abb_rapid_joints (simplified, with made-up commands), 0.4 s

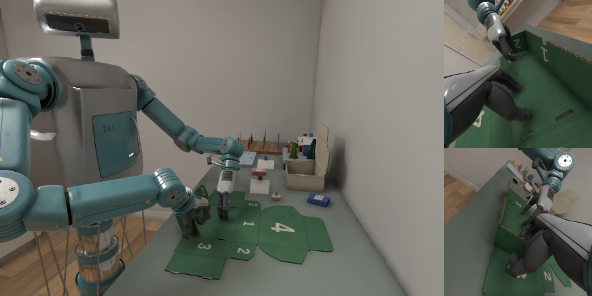R joints 39 41 -57 101 71 -48 -31, 430 -99 23, 5 13 -99, 33 94 14, 28, tips 15 17 106, 16 77 107, 6 44 74. L joints 45 16 -47 77 66 -71 -50, 477 40 17, 1 0 -100, -8 100 0, 52, tips 15 -13 124, 21 -80 125, 4 -80 125. Torso joints 368. Base. Camera 627 -704 412, -20 95 -23, 98 21 1
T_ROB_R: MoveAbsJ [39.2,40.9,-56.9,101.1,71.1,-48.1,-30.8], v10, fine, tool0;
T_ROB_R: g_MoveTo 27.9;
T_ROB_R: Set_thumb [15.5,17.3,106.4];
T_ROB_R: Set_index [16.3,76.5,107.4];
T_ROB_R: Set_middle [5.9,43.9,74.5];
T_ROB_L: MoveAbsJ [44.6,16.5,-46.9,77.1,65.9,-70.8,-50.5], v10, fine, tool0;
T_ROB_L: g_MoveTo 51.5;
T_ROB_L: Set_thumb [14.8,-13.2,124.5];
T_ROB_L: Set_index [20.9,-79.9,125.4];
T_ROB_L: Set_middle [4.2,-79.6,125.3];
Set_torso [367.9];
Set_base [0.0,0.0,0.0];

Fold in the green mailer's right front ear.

T_ROB_R: MoveAbsJ [44.2,32.7,-60.1,94.1,78.3,-54.2,-43.2], v150, fine, tool0;
T_ROB_R: g_MoveTo 27.3;
T_ROB_R: Set_thumb [15.4,17.6,106.3];
T_ROB_R: Set_index [16.2,76.7,107.5];
T_ROB_R: Set_middle [5.9,44.0,74.5];
T_ROB_L: MoveAbsJ [43.2,16.3,-47.1,75.0,65.9,-69.3,-52.1], v40, fine, tool0;
T_ROB_L: g_MoveTo 36.8;
T_ROB_L: Set_thumb [22.8,-22.4,123.7];
T_ROB_L: Set_index [20.4,-79.3,125.7];
T_ROB_L: Set_middle [3.9,-79.8,125.8];
Set_torso [366.9];
